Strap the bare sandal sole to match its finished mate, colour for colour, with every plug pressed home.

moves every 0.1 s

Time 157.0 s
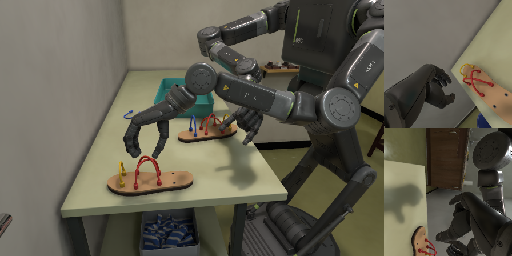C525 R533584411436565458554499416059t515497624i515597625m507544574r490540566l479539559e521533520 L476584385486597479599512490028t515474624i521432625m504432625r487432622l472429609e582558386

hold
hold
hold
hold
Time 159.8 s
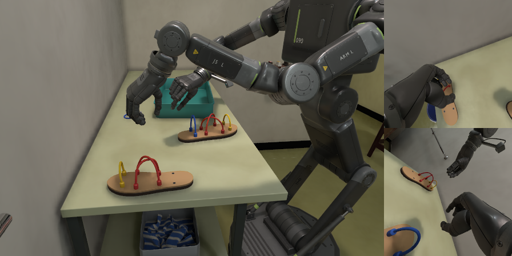C525 R489584465447584487457460419015t515526624i515568625m506543575r490540566l479539560e535547570 L473570414513594531595479524028t515474624i521432625m504432625r487432622l472429609e564545403

R471502535493518491500 L499490519510493494500
R471502535493518491500 L499490519511492494500
R471502535492518492500 L500491519511493494500
R472502536492518492500e504494511 L500491518511493494500
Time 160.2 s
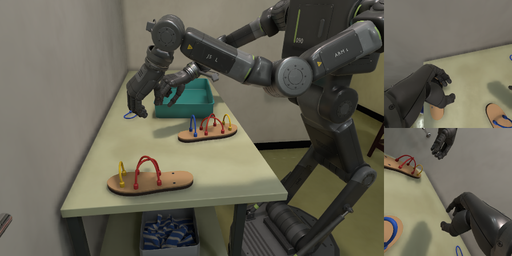C525 R476585480456589490432460439016t515525624i515568625m506543575r490540566l479539560e538546576 L472566423516587547589467530028t515474624i521432625m504432625r487432622l472429609e561542407

R472502535493518491500 L500490518510493495500e494491505
R471501536493518491500 L500491517509493495500e496491501
R471502536493518491500 L500492514508495496500e497491499
R472503536493518491500 L500494510506496497500e497493500
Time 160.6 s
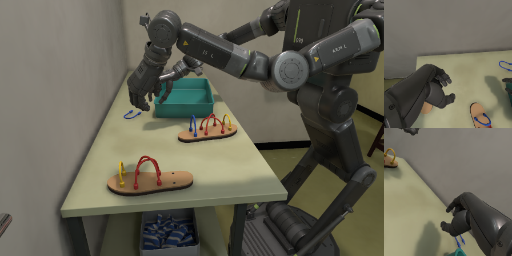C525 R465587494465593490415464461016t515525624i515568625m506543575r490540566l479539560e539543579 L472563430518579559584457533028t515474624i521432625m504432625r487432622l472429609e559539408

R471503536493518491500 L500495507505497498500e498494499
R471504536493518491500 L501497504e498496499
R471505536492518492500 L501498501502499499500e499497499
R471506535492518492500 Le499498500
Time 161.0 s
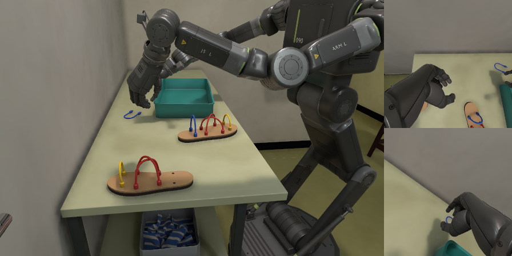C525 R454589508474596488405473485016t515525624i515568625m506543575r490540566l479539560e538542580 L471562433518576563582454533028t515474624i521432625m504432625r487432622l472429609e559538407

R471508536493518491500
R471508536493518491500
R472509537493518491500
R472509537493518492500
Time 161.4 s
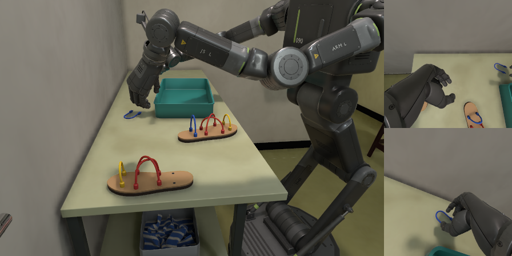C525 R442593522483597483402484511016t515525624i515568625m506543575r490540566l479539560e536542577 L471562432518576563582453533028t515474624i521432625m504432625r487432622l472429609e559538407

R473510535493518492500
R474511533493517492500
R479515527495514493500
R484516521496510495500
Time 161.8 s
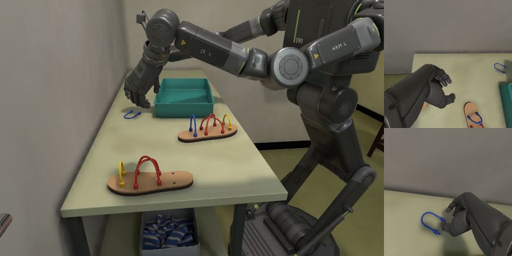C525 R432598534489597477406497533016t515525624i515568625m506543575r490540566l479539560e532542571 L471562433518576563582453533028t515474624i521432625m504432625r487432622l472429609e559538407

R492516511498506498500
R497512506
R500506501
hold
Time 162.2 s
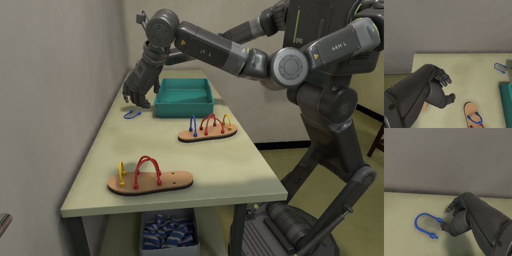C525 R430603537490597476407500538016t515525624i515568625m506543575r490540566l479539560e531543567 L471562432518576563582453533028t515474624i521432625m504432625r487432622l472429609e559538407

hold
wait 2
L502498500
R502498498 L503498499
hold
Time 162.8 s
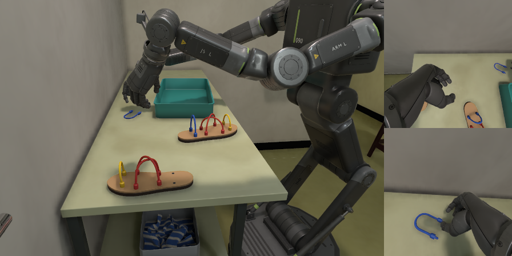C525 R429603537490597476407500537016t515525624i515568625m506543575r490540566l479539560e531543567 L471562433518576563582453533028t515474624i521432625m504432625r487432622l472429609e559538407

R502498498
R502498499
hold
L502499499
R502499500
R501502499
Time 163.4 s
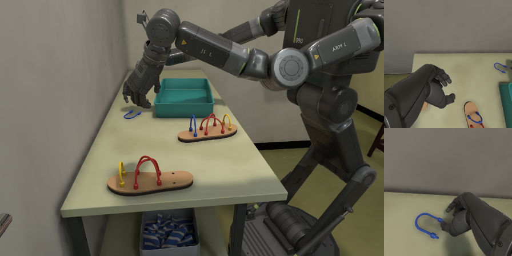C525 R430603537490597476407500538016t515525624i515568625m506543575r490540566l479539560e531543567 L471562432518576563582453533028t515474624i521432625m504432625r487432622l472429609e559538407

R501505498
R501510497
R501514497
R501518497500499500500
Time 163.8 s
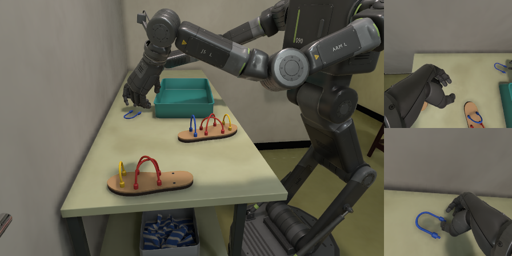C525 R430607536490597476407500538016t515525624i515568625m506543575r490540566l479539560e531545565 L471562432518576563582453533028t515474624i521432625m504432625r487432622l472429609e559538407

R500518497
R501514498
R501510497
R501505499
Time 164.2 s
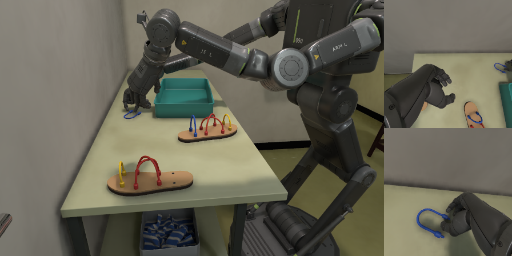C525 R429614536490597476407500537016t515525624i515568625m506543575r490540566l479539560e531547561 L471562432518576563582453533028t515474624i521432625m504432625r487432622l472429609e559538407

R501502498
hold
hold
Rt500504500i500497500
hold
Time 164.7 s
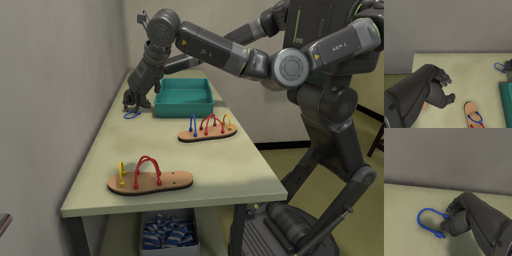C525 R429614535490597476407500537015t515526624i515568625m506543575r490540566l479539560e530547561 L472562432518576563582453533028t515474624i521432625m504432625r487432622l472429609e559538407

R502499500t500505500i500497500
Rt500504500i500497500
Rt500504500i500497500
Rt499504500i500496500
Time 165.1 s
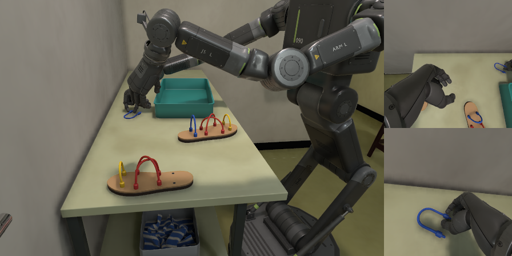C525 R429614535490597476407500537008t516530624i516564625m506543575r490540566l479539560e530547561 L472562432518576563582453533028t515474624i521432625m504432625r487432622l472429609e559538407

Rt499504500
Rt499504500i500496500
R501495500t499505500i500496500
R501491499t499505500i500496500
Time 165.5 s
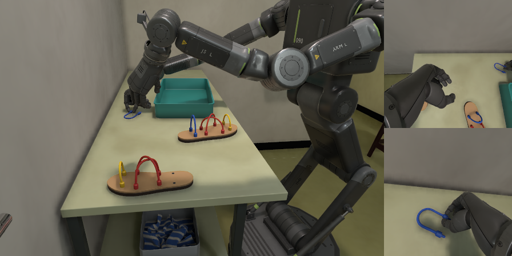C525 R429614535490597476407500537002t515534625i516560625m506543575r490540566l479539560e530547561 L472562432518576563582453533028t515474624i521432625m504432625r487432622l472429609e559538407

R502483496500500501500t500503500i500499500e500493508
R505477491499501502500t501505498i501496498m500500499l500500499
R511473482497502506500t501509497i501491497m500500497r500500497l500500497
R517473472495503509500t502512495i502487495
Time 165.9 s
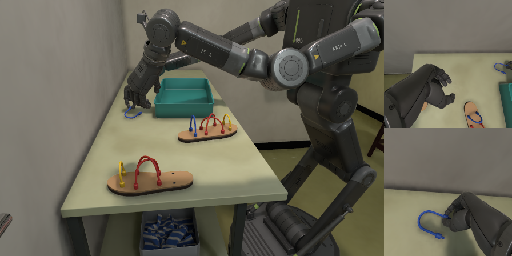C525 R430607533487596475408498538000t515536624i516559625m506544573r490540565l479539559e532545566 L471562432518576563582453533028t515474624i521432625m504432625r487432622l472429609e559538407

R523473461494503513500i502488496m500500497r500500497l501500497
R526473454493504515500t502512496m500500497r500500497l501501498
R528474449492505517500m500500497l501501498 L502501500
R528473448491505517500m500500497r500500497l500500498e512519497 L502502502
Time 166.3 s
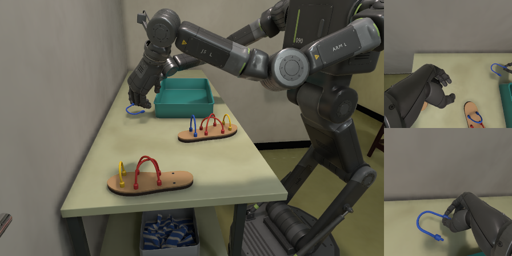C525 R439597517468589468411484544000t515536624i516557625m506544570r490540561l479540555e538550571 L472562432518576563582453533028t515474624i521432625m504432625r487432622l472429609e559538407

R528473448491505517500t502513496m500500497l500500498e510521490 L502504503
R528473449491505517500m500500497r500500497l500500498e508522484 L502504505
R528475448491505517500e508525477 L503506505
R528475448492505518500m500500497r499501498l500501498e506525472 L504506506
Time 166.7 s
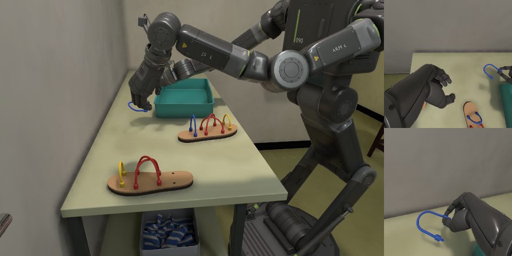C525 R448587498447576461420471552000t515537624i516558625m506544566r491540558l479540553e541559567 L472564434518576563582453533028t515474624i521432625m504432625r487432622l472429609e559540408

R528475447492505518500e506524466 L504506506
R528475448492505518500e506523462 L503507506
R527474448491505517500m500501498r500501499l500501499e505521458 L503506506
R527475449492505517500e505518455 L503507506
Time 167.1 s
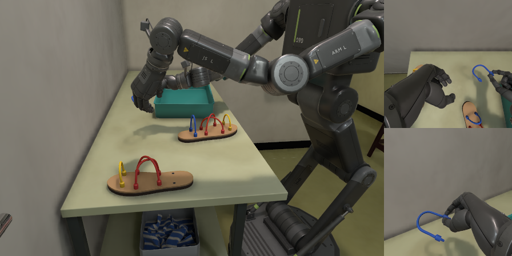C525 R457578480431560458430461560000t515537624i516558625m507544564r490541557l478541551e544567553 L473566436518576563582453533028t515474624i521432625m504432625r487432622l472429609e560542409

R525476452492505516500e504514455 L503505505
R522479458493505514500r500502499e504510459 L503503504e501501498
R516485469495503511500 L502503503e501500495
R512489479497502507500 Le501498494
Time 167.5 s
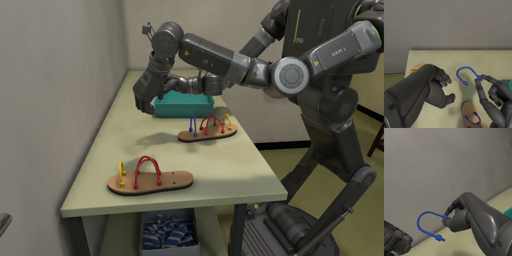C525 R465570463419541458442455568000t515537624i516558625m507545562r490543556l478542551e546572538 L473569438518576563582453533028t515474624i521432625m504432625r487432622l472429609e561543408

R505494491499501504500 L502500500
R503497497
hold
hold
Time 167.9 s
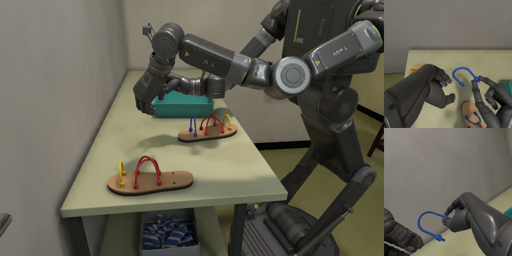C525 R467567459416536459446454570000t515537624i516558625m507545562r490543555l478542551e546572535 L473569438518575563582453533028t515474624i521432625m504432625r487432622l472429609e561543407

hold
hold
hold
R501500501
hold
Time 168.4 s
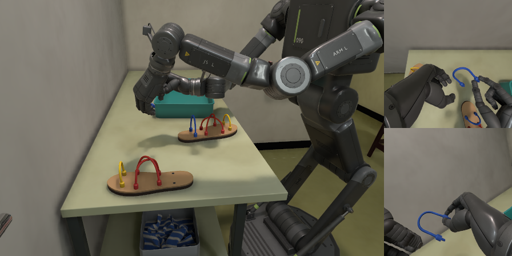C525 R467568460416536459445454570000t515537624i516558625m507545562r490543555l478542551e546572536 L473569438518575563582453533028t515474624i521432625m504432625r487432622l472429609e561543407

hold
hold
L499501502
L498503504501501499500
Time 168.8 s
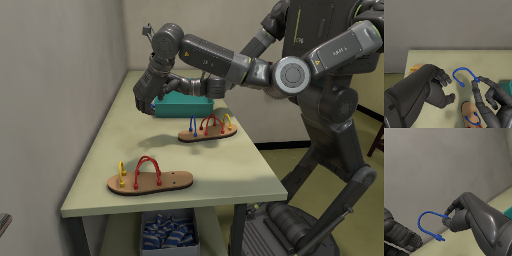C525 R467568460416536459445454570000t515537624i516558625m507545562r490543555l478542551e546572536 L473570439518575563582453533028t515474624i521432625m504432625r487432622l472429609e561543408

L495507507501501498500
L494509509502502497500e492484505
L493510513502502497500e491481506
L494509514502501497500e491482507
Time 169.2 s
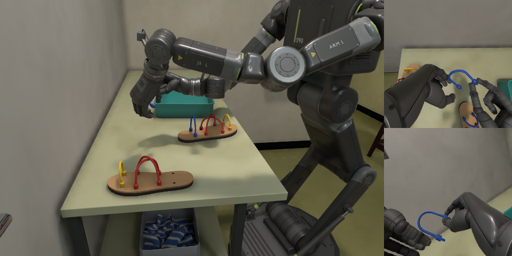C525 R467568460416536459445454570000t515537624i516558625m507545562r490543555l478542551e546572536 L470573443522573565581449529028t515474624i521432625m504432625r487432622l472429609e558538410

L496505515e493488509
L498502514e496493506
R501498500 L500499511e498495504
L501499507e499497502
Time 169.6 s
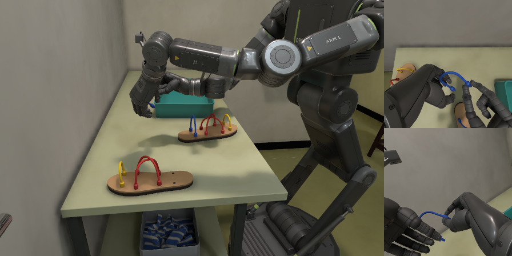C525 R467568460416536459445454570000t515537624i516558625m507545562r490543555l478542551e546572536 L469575447523572565580448529028t515474624i521432625m504432625r487432622l472429609e556535412

Le499497501
L502500501
hold
hold
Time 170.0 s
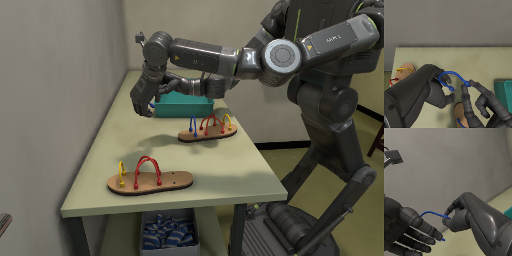C525 R467568460416536459445454570000t515537624i516558625m507545562r490543555l478542551e546572536 L469575448523572565580448529028t515474624i521432625m504432625r487432622l472429609e557535412

Rt503512496
Lt500496500i500505500m500504500r500505500l500505500
L501498500500501500500
L502499501t500496500i500505500m500504500r500505500l501506500
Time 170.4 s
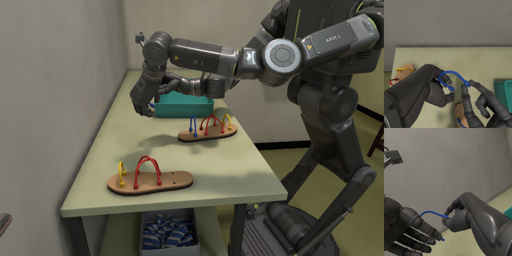C525 R467568460416536459445454570000t516537624i516558625m507545562r490543555l478542551e546572536 L469575448523572565580448529021t515472624i521435625m504435625r487436622l472433610e556535412

Lt500496500i500505500m500504500r500505500l501506500e499497497
Li500505500m500504500r500505500l500506500
Lt500497500i500505500m500504500r500505500l500506500
Lt500496500i500506500m500504500r500505500l500506500e500496498
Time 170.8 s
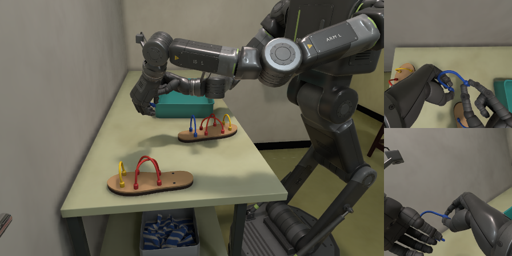C525 R467568460416536459445454570000t516537624i516558625m507545562r490543555l478542551e546572536 L469575448524572565580448529011t515467624i521442626m504440625r487442622l472442610e556534411

Lt500496500i500506500m500504500r500505500l500506500
Lt500498500m500505500r500506500
Lt500501500i499501499m500505500
Lm500505500
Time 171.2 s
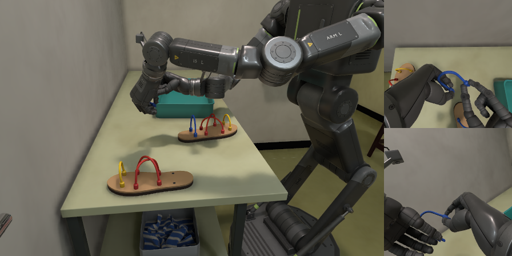C525 R467568460416536459445454570000t516537624i516558625m507545562r490543555l478542551e546572536 L469575448524572565581448529007t515467625i521444626m504445625r487448622l472446610e556534411

Lt501497499i500503499m500499500r500503500l500502500
Lt501490497i500507498m500499499l500503500
Lt501483495i499510497m500502498
Lt502478493i499513496m500504498
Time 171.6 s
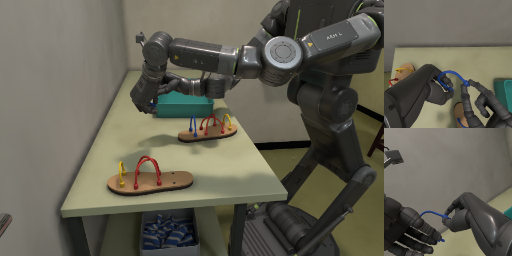C525 R467568460416536459445454570000t516537624i516558625m507545562r490543555l478542551e546572536 L469575448524572565581448529004t514464624i521445626m504446625r487451622l472449610e556534411

Lt503480493i499513495m500505498
Li499515494r500501500
Lt503481493l500501500
Li498514495
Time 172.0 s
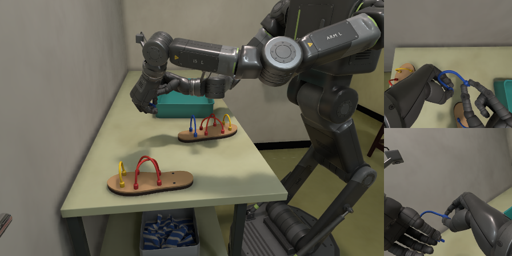C525 R467568460416536459445454570000t516537624i516558625m507545562r490543555l478542551e546572536 L469575448524572565581448529002t514463624i522446626m504446625r487452622l472450610e556534411

hold
hold
hold
hold
Rt501507498i501494498
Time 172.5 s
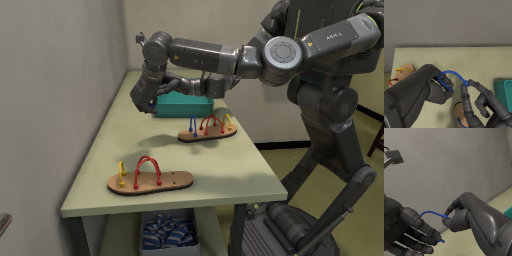C525 R467568460416536459445454570000t516537624i516558625m507545562r490543555l478542551e546572536 L469575448524572565581448529003t514463624i522445627m504445625r487452622l472450610e556534411

Rt500501500i500499500
Rt500499500i500501500
Rt500499500i500501500
R503498501t501498500i500502500
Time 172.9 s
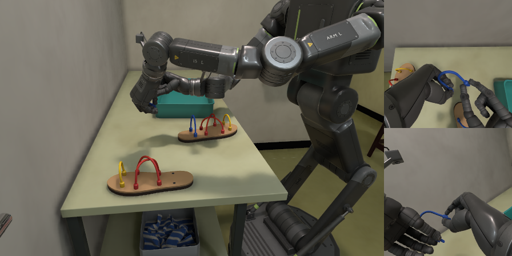C525 R467568460416536459445454570003t515534625i516559625m507545562r490543555l478542551e546572536 L469575448524572565581448529003t514463624i522445627m504445625r487452622l472450610e556534411

R507496503t501498500i500503500
R513494505t500491500i499508500m500500502r500499502l500499501
R518492508m500499507r500498506l501498505 L503499497499500501500
R521491513m500499505r500499504l500498504 L506500490496500503500e505503484
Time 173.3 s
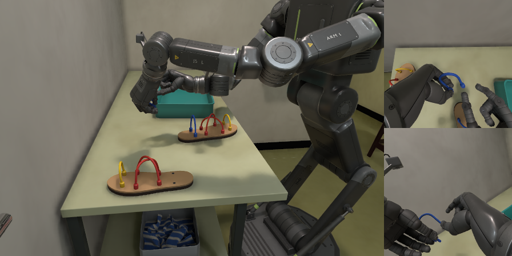C525 R472566462417536458445454570014t515526625i515567625m507544567r490542559l478540554e547573538 L470575448523573564581449529003t514463624i522446626m504445625r487452622l472450610e556534410

R521491518m500497505r500497504l501498504 L510503482493500504500e509507474
R518491521m500498504r500498504l501498503 L514505472488500506500
R513494520 L517507464485501508500
R508496517m500500502l500500502 L520507458483501509500
